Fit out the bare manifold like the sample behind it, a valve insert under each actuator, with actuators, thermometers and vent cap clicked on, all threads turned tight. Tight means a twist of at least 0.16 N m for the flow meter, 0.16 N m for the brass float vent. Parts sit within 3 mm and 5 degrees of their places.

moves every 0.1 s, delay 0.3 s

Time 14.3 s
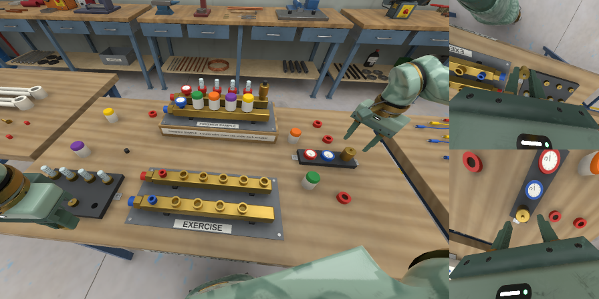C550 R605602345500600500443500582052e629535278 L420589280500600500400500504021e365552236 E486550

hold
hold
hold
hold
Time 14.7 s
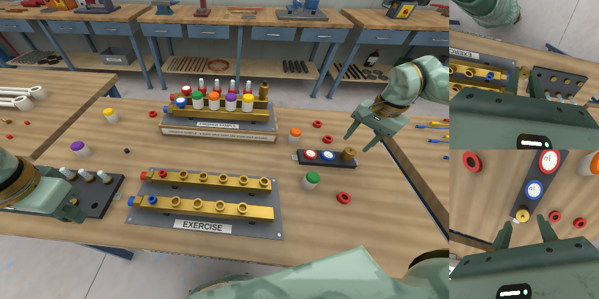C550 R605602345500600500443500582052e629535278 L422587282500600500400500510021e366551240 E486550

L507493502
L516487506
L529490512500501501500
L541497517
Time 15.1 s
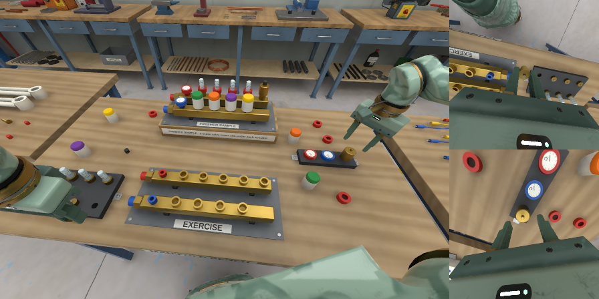C550 R605602345500600500443500582052e629535278 L423587282501600500400501509021e366551242 E486550

L547504519e529505551
L548509519501500499500e535511547
L547514519e537515541
L546517518e539516536
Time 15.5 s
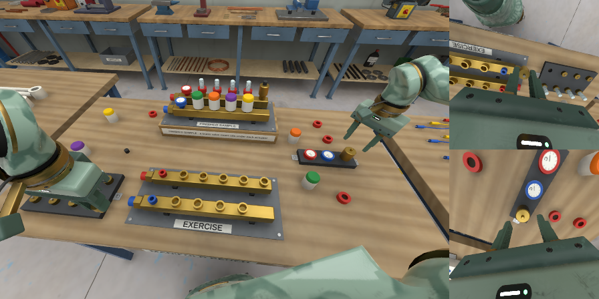C550 R605602345500600500443500582052e629535278 L439585288499600499401499510021e375549261 E486550

L542520517e537519528
L537522514e533521520
L525521510e524521510
L514518505e514519502
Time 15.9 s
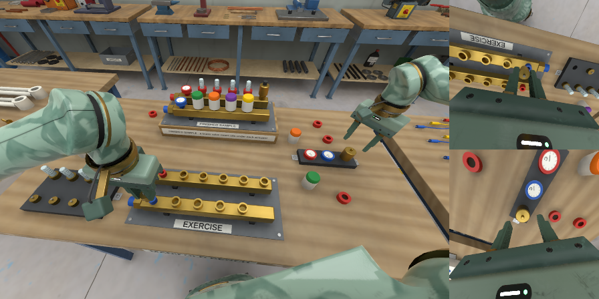C550 R605602345500600500443500582052e629535278 L458592296499600499400499510021e391555277 E486550

L505511502
L501504500501501500500
hold
L500499499500500500500
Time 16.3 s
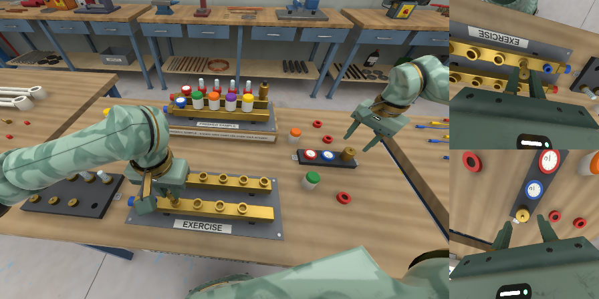C550 R605602345500600500443500582052e629535278 L466599299500600500400500510021e398562280 E486550

L500500499
L500503499
L500507499
L500510499
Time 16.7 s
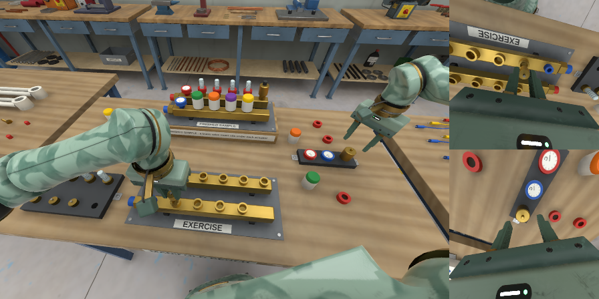C550 R605602345500600500443500582052e629535278 L466599299500600500401500510021e398562279 E486550

L500511500
L500512500
L500512500
L500508499e502511496
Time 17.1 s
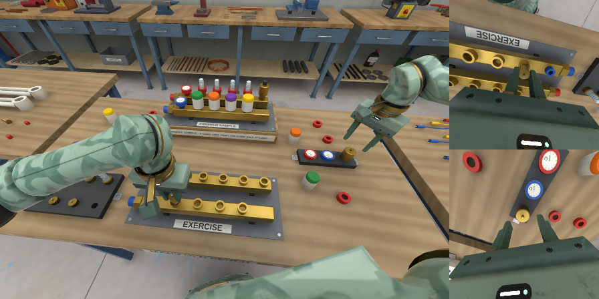C550 R605602345500600500443500582052e629535278 L466604299500600500401500510021e399566278 E486550

hold
hold
hold
L500501499500500500511
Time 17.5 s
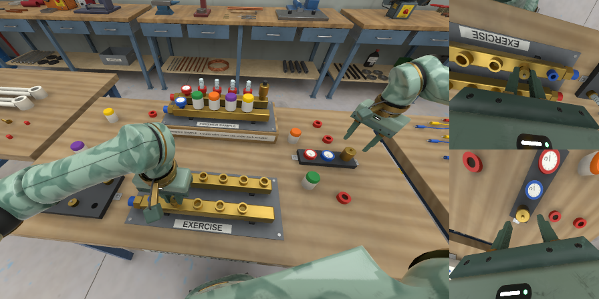C550 R605601345500600500443500582052e629535278 L466607299500600500401500510021e399569277 E486550

hold
hold
hold
L499493500
L498483500
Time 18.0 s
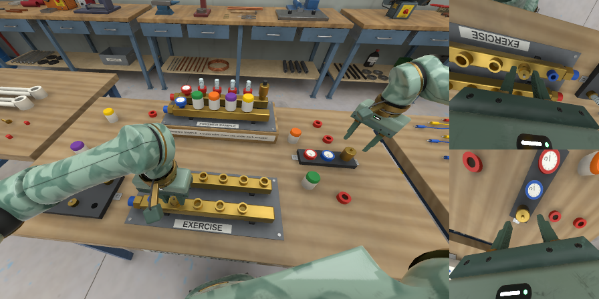C550 R605601345500600500443500582052e629535278 L466607299500600500401500510032e399570277 E486550

L490473500500501500500
L478466501499502500500
L464468501499503500500e472475487
L454477501500503500500e466486476
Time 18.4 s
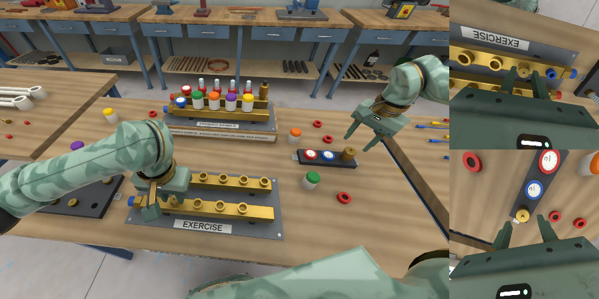C550 R605601345500600500443500582052e629535278 L465602299500600500401500510032e397563278 E486550

L447488501500503500506e465494467
L445497501499503500500e465495463
L445503502499503500500
L445509502500503501500
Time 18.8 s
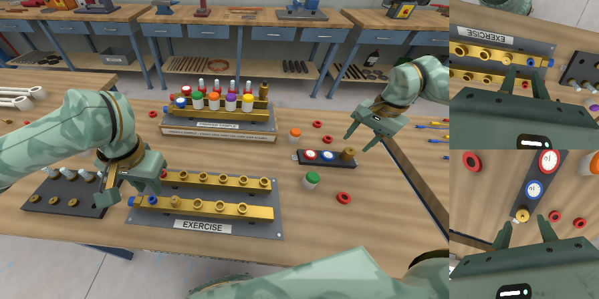C550 R605602345500600500443500582052e629535278 L449591300500600500401500515032e383556269 E486550

L445512502500503501500
L446515501500503501500
L448517501500502501500e490513466
L449520502500502500500
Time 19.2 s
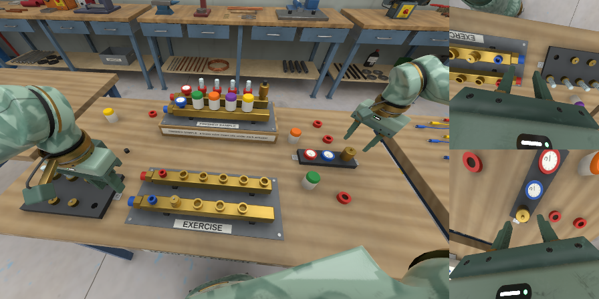C550 R605601345500600500443500582052e629535278 L428592300501600500402501519038e374557256 E486550

L452523502500503500500
L456525502500503501500
L466524501500503501500
L479521501
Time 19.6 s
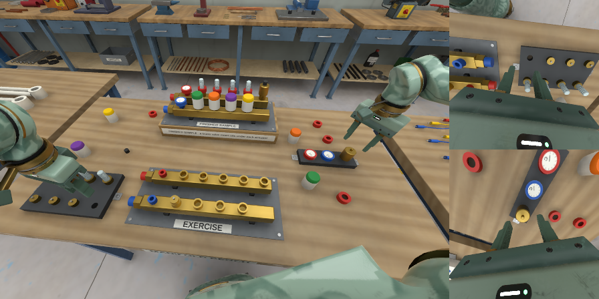C550 R605602345500600500443500582052e629535278 L403601301501600500403501523038e369563238 E486550

L489514500500501501500
L496506500
hold
hold
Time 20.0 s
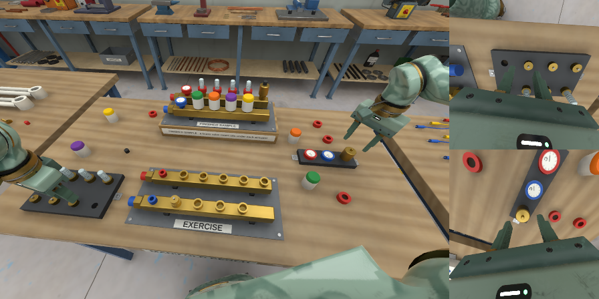C550 R605602345500600500443500582052e629535278 L390610302500600499404501526038e369566234 E486550

hold
hold
L499509500e503509496
L498518500501500499500
L498520500
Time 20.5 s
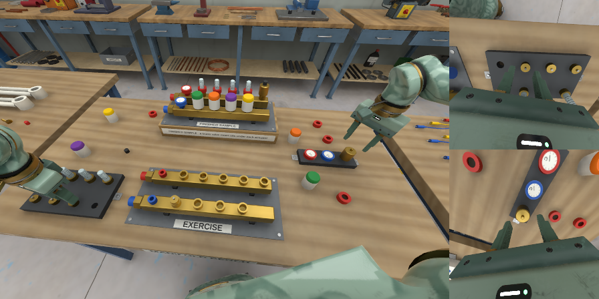C550 R605602345500600500443500582052e629535278 L390611302500600500404500527038e369566234 E486550

L499515500
L500508500
hold
hold
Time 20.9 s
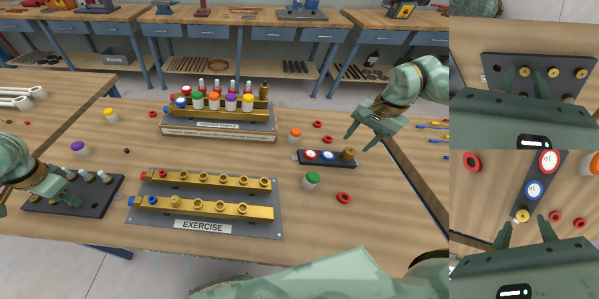C550 R605602345500600500443500582052e629535278 L389618302501600500404501527038e371571232 E486550

L500499499500500500462
hold
hold
hold
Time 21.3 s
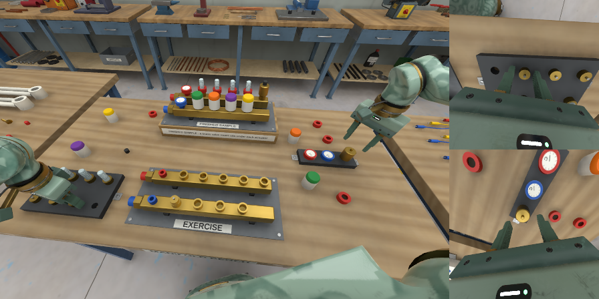C550 R605602345500600500443500582052e629535278 L389619302501600500404500527026e371572232 E486550

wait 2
L500491500
L501481500
L507474499
L515471498
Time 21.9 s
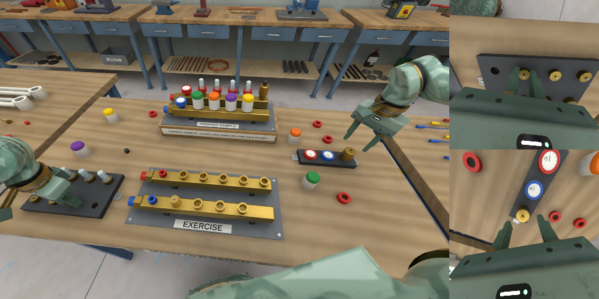C550 R605602345500600500443500582052e629535278 L389618302501600500404500527021e371571232 E486550

L527471498
L539473498
L547477497
L550480497500500500500e507494528
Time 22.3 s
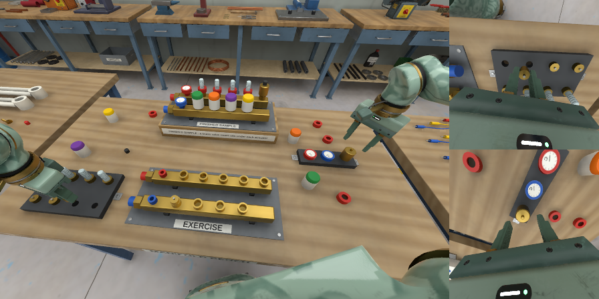C550 R605602345500600500443500582052e629535278 L395606301500600501404500526021e369565235 E486550

L551484497e510496531
L552487497e513494534
L552489497e516493536
L553490497e519493538
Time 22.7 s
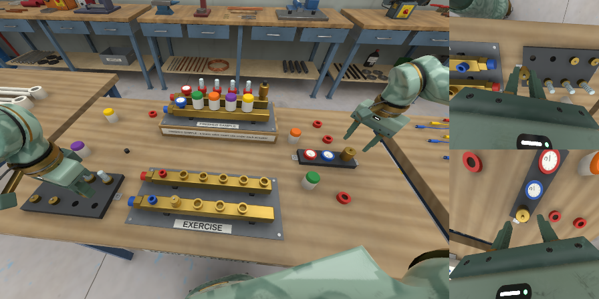C550 R605602345500600500443500582052e629535278 L416598300500600501404500527021e371561247 E486550

L553492497e523493539
L553494497e527493539
L553495497e532494538
L553497497e534495536
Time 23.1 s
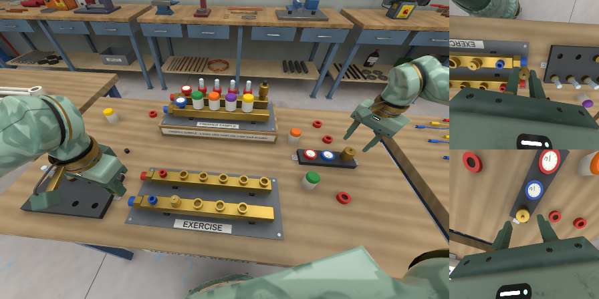C550 R605602345500600500443500582052e629535278 L438594299500600500404500526021e379558263 E486550

L554500497e539497534
L553503497e542501530
L549507498501501499500e541505524
L543511498e537510518
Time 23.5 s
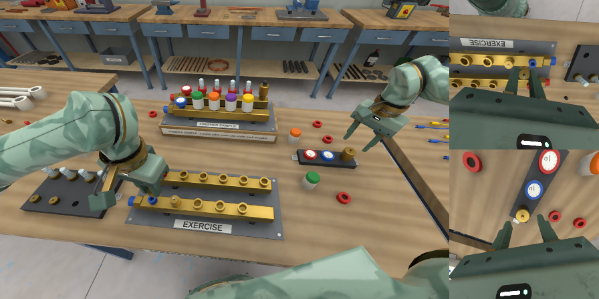C550 R605602345500600500443500582052e629535278 L461593298500600500404500527021e394556279 E486550

L530515498e527514509
L517515499e515515502
L507509500e506510499
Le502504499
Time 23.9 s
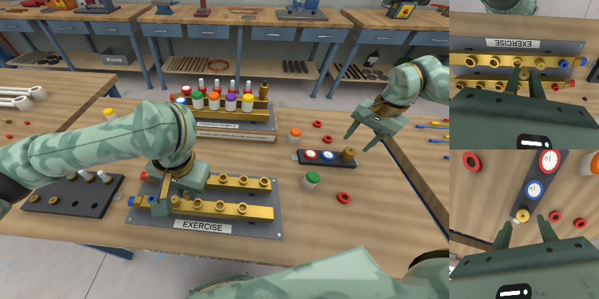C550 R605602345500600500443500582052e629535278 L479597297500600500404500527021e409558287 E486550

hold
hold
L499503500500500501500
L498507500
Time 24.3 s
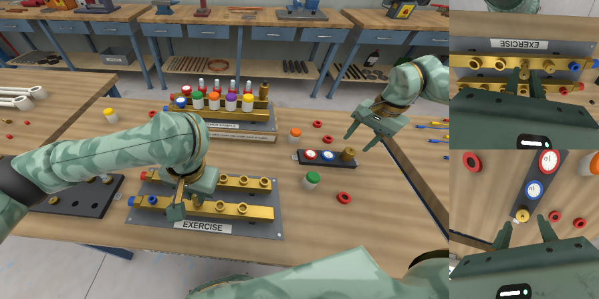C550 R605602345500600500443500582052e629535278 L481600297501600500404500527021e411561287 E486550

L499510500
L500512500
L500513499
L500512499
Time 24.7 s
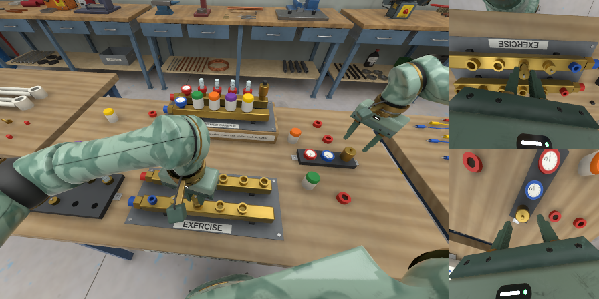C550 R605602345500600500443500582052e629535278 L481602297500600500404500527021e411563286 E486550

L499508499
hold
hold
hold
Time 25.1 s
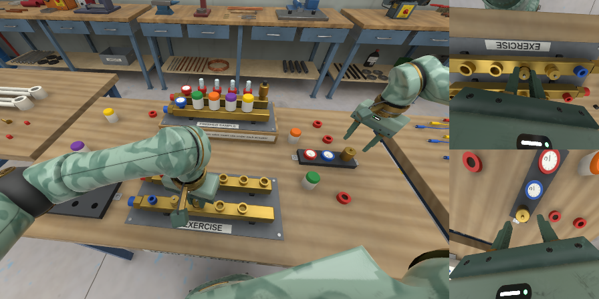C550 R605602345500600500443500582052e629535278 L481607297500600500404499527021e411566285 E486550

L500501499499500500512
Le502504499
hold
L500499500
L499493500
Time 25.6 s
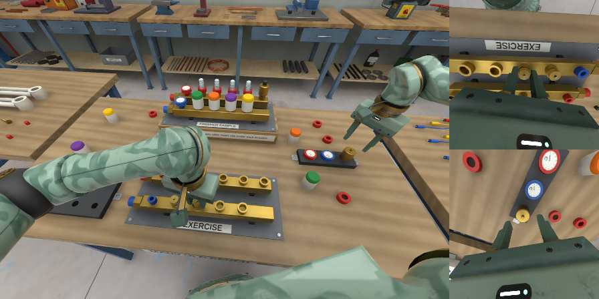C550 R605602345500600500443500582052e629535278 L481607297500600499404500527033e411568284 E486550

L497484500
L489475500
L477469501e479473500
L465470501e469476492
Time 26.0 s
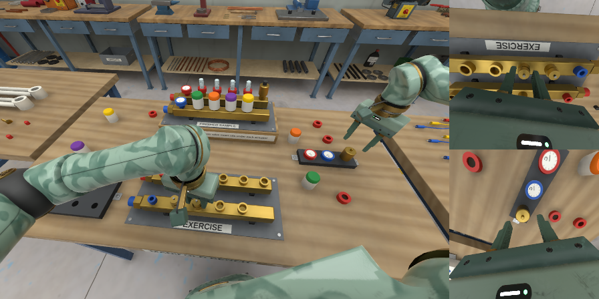C550 R605602345500600500443500582052e629535278 L480604297500600500404500527033e411565285 E486550

L455477501e462483483
L450485502e459490476
L448491503e460496471
L448496502500500501505e463500467
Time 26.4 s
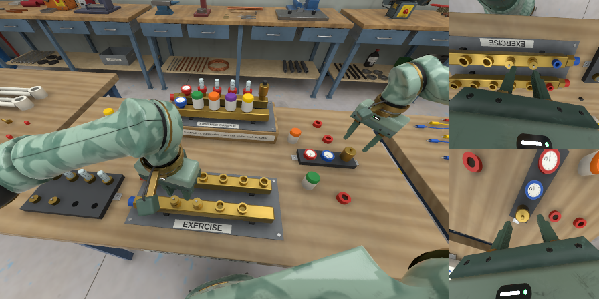C550 R605602345500600500443500582052e629535278 L467593298500600500404500527033e398555282 E486550

L448500502e467503465
L447503502e470505463
L447505502e474506462
L448506502e478506463
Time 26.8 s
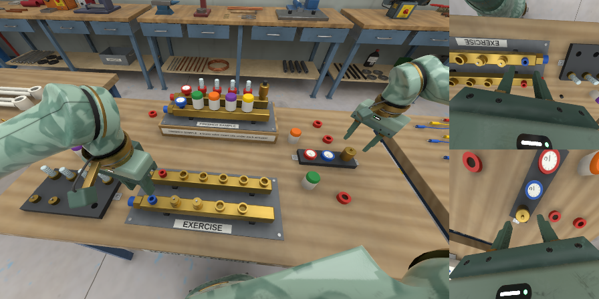C550 R605602345500600500443500582052e629535278 L445590299500600500404500527038e382555268 E486550

L449508502e482507464
L448509503e485507466
L448510503e489507468
L449512502499499500500e491507471
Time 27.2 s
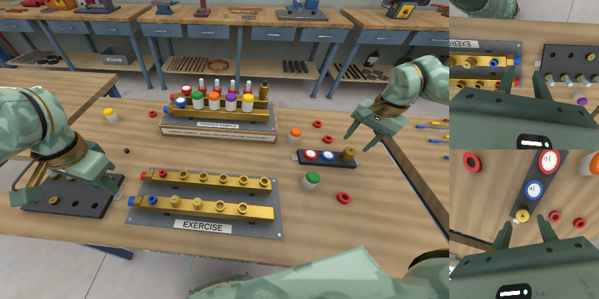C550 R605602345500600500443500582052e629535278 L422593300500600500404500527038e372558252 E486550

L450513502e494506475
L450515503e496507478
L450516503e498508481
L454518502
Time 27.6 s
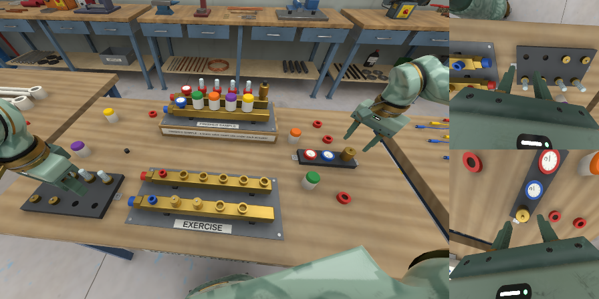C550 R605602345500600500443500582052e629535278 L400598301501600499404501527038e368561239 E486550

L457519502
L466519502
L478518502
L489513501
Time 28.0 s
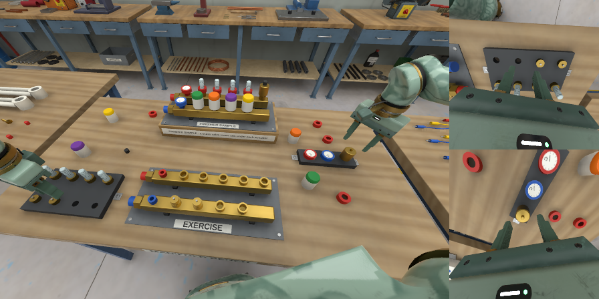C550 R605602345500600500443500582052e629535278 L380605302500600500404501527038e368564233 E486550

L496506500
hold
hold
hold
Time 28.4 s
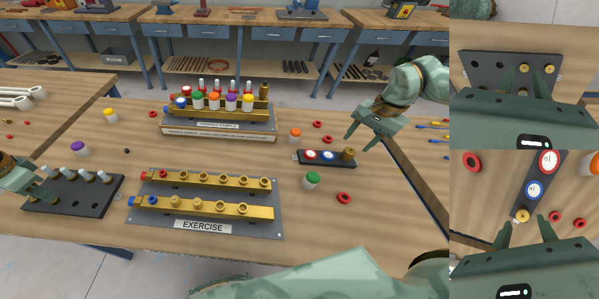C550 R605602345500600500443500582052e629535278 L374611302500600500404500526038e369567231 E486550

hold
L501509502
L501518503
L501520502
L500515500
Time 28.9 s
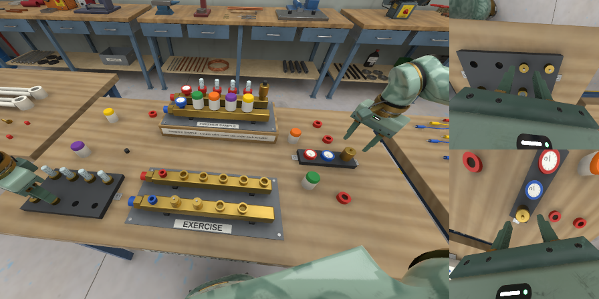C550 R605602345500600500443500582052e629535278 L374612303500600500404500526038e369567232 E486550

L500508499
hold
hold
L500499500500500500463
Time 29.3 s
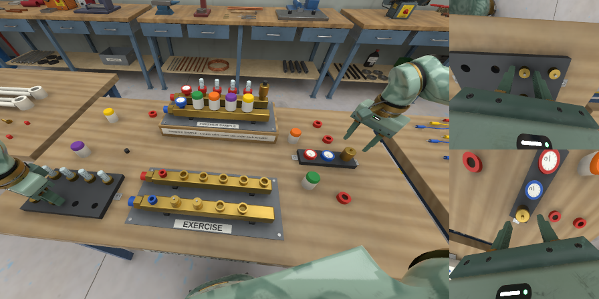C550 R605602345500600500443500582052e629535278 L374619303500600500404500526038e371571232 E486550

hold
hold
hold
hold
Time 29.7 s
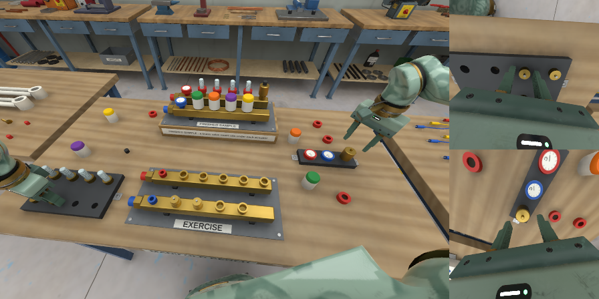C550 R605602345500600500443500582052e629535278 L374619303500600500404500526021e371571232 E486550

hold
L500491500
L501482500e497494501
L508474499500501500500e496491502
L518471498
L532471497500501500500
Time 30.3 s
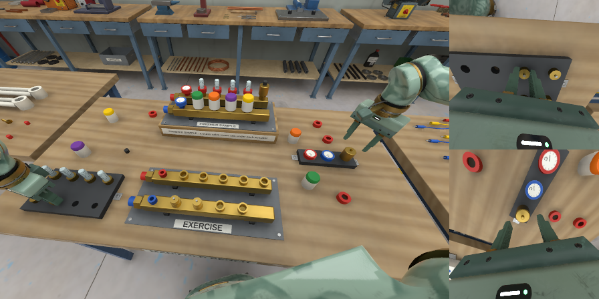C550 R605602345500600500443500582052e629535278 L374617303500600500404500526021e370569232 E486550

L544474496
L551478496500501499500
L553481496500501499500
L555484496
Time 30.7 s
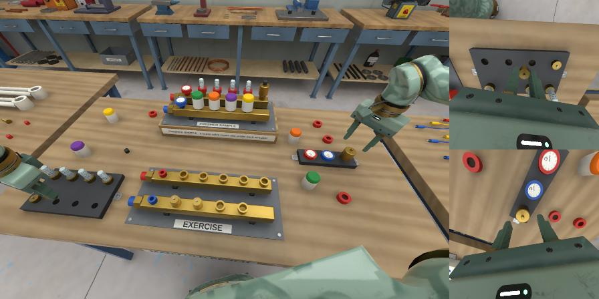C550 R605601345500600500443500582052e629535278 L384605303499600500404499528021e368564234 E486550

L556486496499501499500e508496529
L556487496500502500500e511496532
L556489496500502500500e514494535
L557490496e517493538
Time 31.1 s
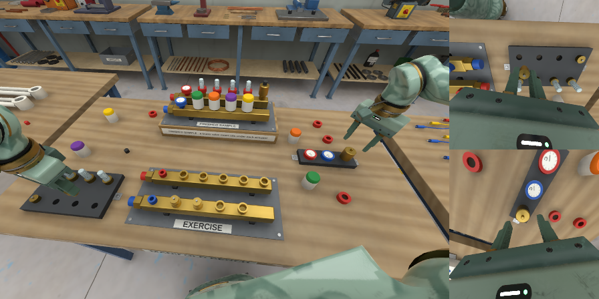C550 R605602345500600500443500582052e629535278 L407597301499600500404499529021e370560244 E486550

L557492496500501499500e521493540
L557493496e526493541
L557494496500501499500e531493541
L557495496e535493540
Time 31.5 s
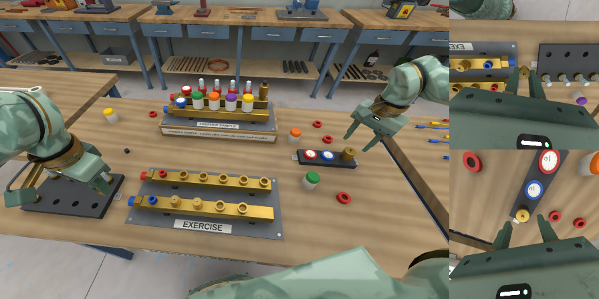C550 R605602345500600500443500582052e629535278 L430593300499600500405499531021e377557260 E486550

L557497496500501499500e539494538
L558499497500502499500e544496536
L558500497e547498532
L557503496e550500528
